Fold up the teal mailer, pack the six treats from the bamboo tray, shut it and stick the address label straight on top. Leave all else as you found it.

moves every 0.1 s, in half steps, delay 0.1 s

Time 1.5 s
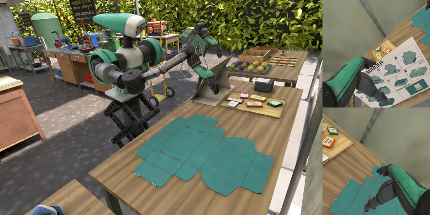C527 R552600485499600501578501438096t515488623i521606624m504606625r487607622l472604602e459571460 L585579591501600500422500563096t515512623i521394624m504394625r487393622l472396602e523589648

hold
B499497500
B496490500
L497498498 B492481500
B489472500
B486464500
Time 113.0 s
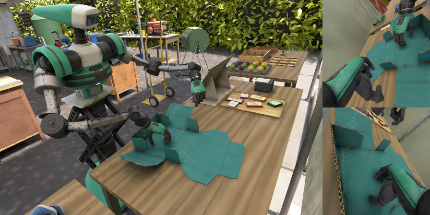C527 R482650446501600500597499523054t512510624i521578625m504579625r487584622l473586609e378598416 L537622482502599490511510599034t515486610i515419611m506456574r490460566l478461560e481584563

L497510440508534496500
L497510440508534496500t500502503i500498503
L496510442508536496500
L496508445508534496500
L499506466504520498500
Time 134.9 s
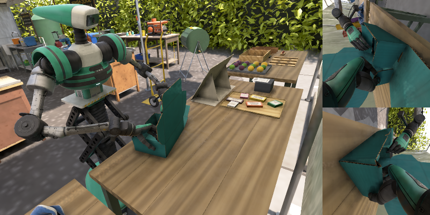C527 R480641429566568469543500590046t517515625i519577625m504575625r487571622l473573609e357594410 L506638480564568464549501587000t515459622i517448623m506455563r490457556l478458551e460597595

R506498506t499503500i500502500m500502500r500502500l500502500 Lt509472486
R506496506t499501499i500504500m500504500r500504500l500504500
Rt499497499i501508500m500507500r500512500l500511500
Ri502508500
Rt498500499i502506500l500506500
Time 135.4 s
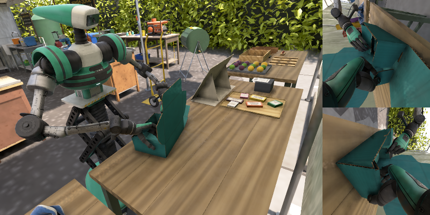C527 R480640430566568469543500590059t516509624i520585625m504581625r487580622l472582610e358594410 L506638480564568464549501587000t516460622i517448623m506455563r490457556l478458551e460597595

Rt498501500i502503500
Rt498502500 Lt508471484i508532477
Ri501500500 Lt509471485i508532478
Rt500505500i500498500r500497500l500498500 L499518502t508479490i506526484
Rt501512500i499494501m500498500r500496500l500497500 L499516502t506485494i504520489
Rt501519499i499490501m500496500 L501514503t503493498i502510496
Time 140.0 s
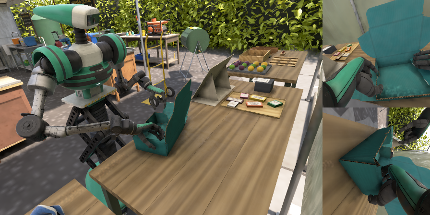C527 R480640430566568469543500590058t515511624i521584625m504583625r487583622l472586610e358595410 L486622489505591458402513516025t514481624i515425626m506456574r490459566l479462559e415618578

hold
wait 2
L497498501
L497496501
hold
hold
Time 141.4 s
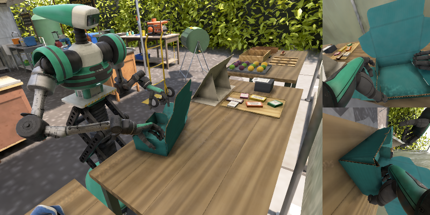C527 R480640430566568469543500590058t515511624i521583626m504583625r487583622l472586610e358595410 L485621489505591458402513516096t515524617i519383616m503410617r487428613l476448596e415618578

Lt501507494i501492494m501477494r501461489l494447483
Ri500499499 Lt501503497m500491496r501484492l500478483
Lt500498501i500502501m500498500r500496499l502495495
L501500503t500496502
L500500507t500499500i501500500m500500501r500502502l501501501
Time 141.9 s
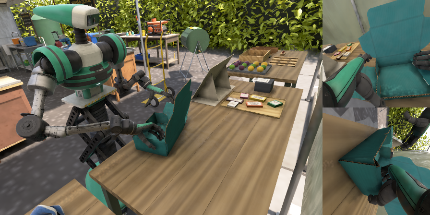C527 R480640430566568469543500590058t515511624i521583625m504583625r487583622l472586610e358595410 L485621489505591458402513516096t515535608i521372608m504372610r488372607l470378587e415618578

Ri501499500 L501504510501498498500t500497503i500504503m500505504r500504504l501503503
L501508510501498496500t500498503m500504503r500502502l501501502
L500526507496496488500i500503503m500503502
L498548506496496478500t500497502i500501501m500501500r500499499l500499499
L497558501495498475500t500502499i500499500m500498499
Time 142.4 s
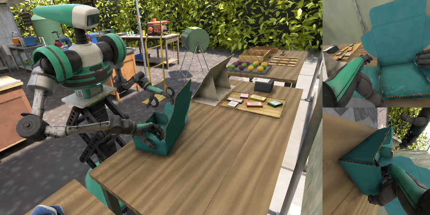C527 R481640430566568469543500590058t515511624i521583625m504583625r487583622l472586610e358595410 L486624491510590458403517515096t515531611i521376611m504376614r488375610l471380589e412617581

L499556497495500479500t500502498i500498499m500497498r500498498l499497497
L511542495497500493500
L521526490502500508500m500499499r500499499
L524516485504504515500
Ri500499501 L520512482503508514500t500500501i500501501m500501501r500501501l500501501
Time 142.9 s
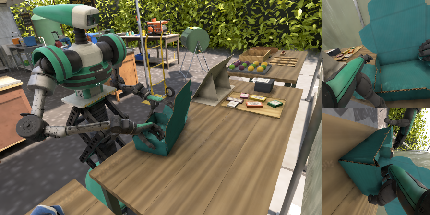C527 R480640430566568469543500590058t515511624i521583625m504583625r487583622l472586610e358595410 L489637490518588456405526514096t515533610i521374611m504373612r488373608l470378587e409616584

L511512483503510514500t500498501i500502501r500505505l501505505
L503514488502512516500t500495503i500504502m500502501r500506505l501505505
L498516492502510518500
Ri500500499 L501520496505506521500
L498516499505502518500t500498502r500501501
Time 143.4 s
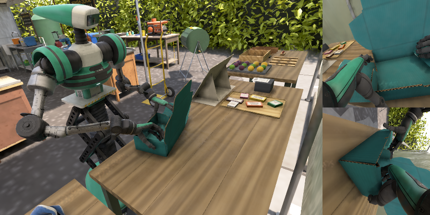C527 R480640430566568469543500590058t515511624i521583626m504583625r487583622l472586610e358595410 L490641487502590457403513523096t515530612i521377612m504375613r488379613l471383592e418617583

L493510503502500511500i500501501e511498502
L492504504t500498501m500501500
Lt500496502i500503502m500502501r500500499
L499502502500500500500t500494503i500504502m500504502
Ri500500501 Lt500493504i500505503m500504503
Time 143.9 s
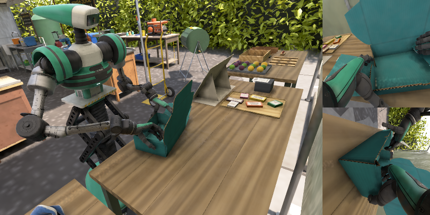C527 R480640430566568469543500590058t515511624i521583625m504583625r487583622l472586610e358595410 L488643487493591459403504524096t515525615i521380614m504377613r488380613l471383592e420617582

Lt500493504i500504503m500504503
Lt500493503i500504503
Lt500493502i500504502m500503501
Ri501500500 Lt500492502i500505502m500503501r500506505l501506505
L501500498t500493502m500503501r500500501l501500500
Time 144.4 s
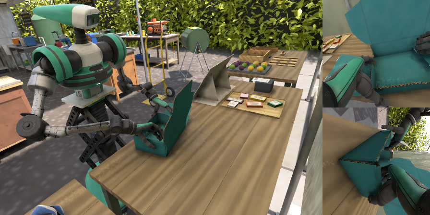C527 R480640430566568469543500590058t515511624i521583626m504583625r487583622l472586610e358594410 L488643487493591460403503524096t516516619i521386618m504382617r488379612l471383592e421617582

L504494498498498492500t500499501i500499500m500500501r500498499l500498498
L507484497497496483500t500508497i500495498m500497500
L505478496496496478500t497519492i501488493m500491495r500494495l499495495
Ri500499499 L504476498495500475500t499515494i501495498m500498500r500501500l500501501
L502476497492504476500t498510494i500493495m500495496r500497497l499497497
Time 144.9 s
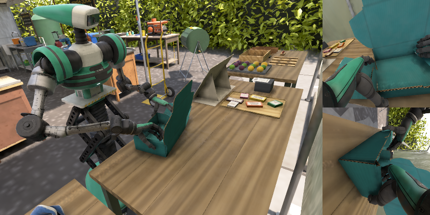C527 R480640430566568469543500590058t515511624i521584626m504583625r487583622l472586610e358594410 L490639487506590457404516521096t514525616i521380615m504378615r488377611l471381590e417617583

L501476496491504477500t501506494i500493494m500494495r500494495l499496495
L499484497494504484500t502505495
L499494497t501503496i500496497l499497497
Ll500500501
Ll500499500
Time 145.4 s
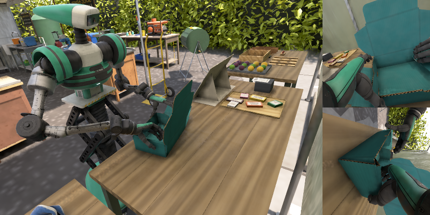C527 R480640430566568469543500590058t515511624i521584625m504583625r487583622l472586610e358594410 L491635486517587453408531524096t515534609i521372609m504372610r487371606l470377585e414616586

Li500501500r500501501l500500501
Ri500499501 L502506497501502506500t501499501i500501501
L503514492504506512500t501500500i500502502m500502502r500502501l501502502
L502518494504506515500t500499501i499500500m500501500r500505504l501504504
L500518500505502513500t500496503i500501500m500501500
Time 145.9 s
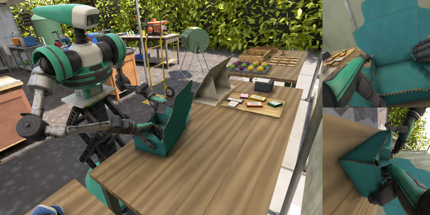C527 R480640430566568469543500590058t515511624i521583626m504583625r487583622l472586610e358594410 L491637485510588454407525526096t515535608i521373610m504373611r488373607l470378587e419616585

L498516503505498513500t500495504i500502501m500502501r500504503l501502503
L495512504504498512500r500502502
Ri501499500 L496508502503498507500t500497502
Lt500497501i499501501m500502501r500501501l500501501
Lt500498501i499501501
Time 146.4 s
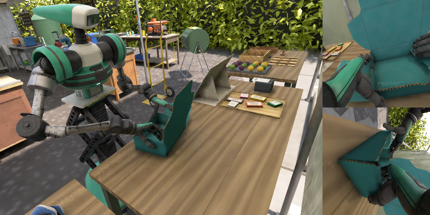C527 R480640430566568469543500590058t515511624i521583626m504583625r487583622l472586610e358594410 L490640485503590457405515526096t515530611i522375611m504374611r488377612l471381591e420616584

Lr500501501l500501501
hold
Ri500500499 L500502500501500503500
L499506502502500508500i499501500
L499508502502500511500
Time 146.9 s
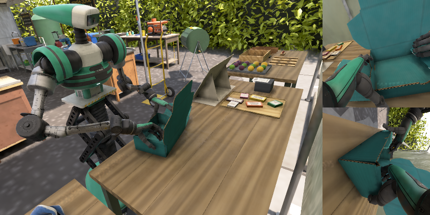C527 R480640430566568469543500590058t515511624i521583625m504583625r487583622l472586610e358594410 L489641485501591457404514526096t516528612i522376611m503374611r488379613l471382592e420616584

L500510500504502512500
L500510500504502512500m501502501
hold
hold
Ri500499501 L500510500496502517500
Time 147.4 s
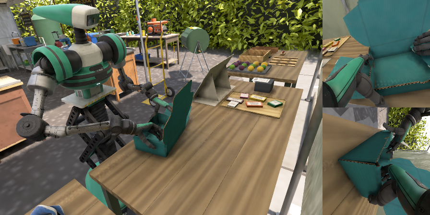C527 R480640430566568469543500590058t515511624i521584625m504583625r487583622l472586610e358595410 L489642486494591459404506527096t516528612i523377612m502373611r488379613l471382592e422617583

L500512500491502528500
L500510500493502522500t499499501
Li497499500
hold
Lt500498501i497500500m504505503
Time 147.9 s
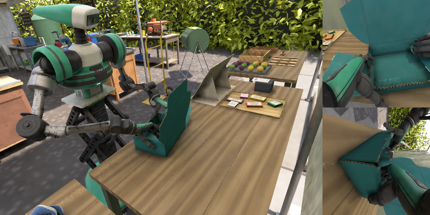C527 R480640430566568469543500590058t515510624i521583626m504583625r487583622l472586610e358594410 L488643486484588456404496527096t515528613i524378613m500371610r488379613l471382592e424617583

Rm500497500r500498500l500499500 Lt500497502r500501500
R501502498500502500500t501513500i500494500r500495500l500494500 Li497501500m504506504
R499502497t502526496i500487498m500494499 Lt500496502i497501500
R499502497500502500500t503539490i500480496m500491498 Lt499496502i497501501m504506504l500501501
R499504497500502500500t503538488i500481496m500492498 Li497500500
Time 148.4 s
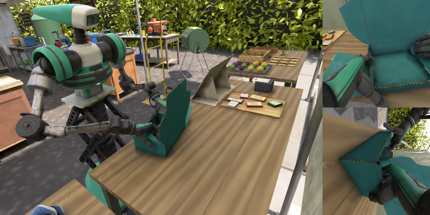C527 R480640429566568468544500590042t515520624i521576625m504578624r487579622l472580610e358595410 L488643486484588456404496527096t515524615i524380614m500372610r488380613l471382592e424617583

R500502500500502500500t503532488i500482496m500489498r500498500l500499500 Lt500503499i497497499m504505503
R499502502500502500500t502516495m500491500r500492500l500493500 Lt501503499i497498499m505506504r500501501l500501501
R499502502t501505500i499493500r500488500l500488500 Lt500501500i496500500m505507505r500502502l500502502
R498502499t501500501m500499501 Lt500498501
R499502494t501499501i500495500m500499501r500494500 Lt500497502i496502501m505508505
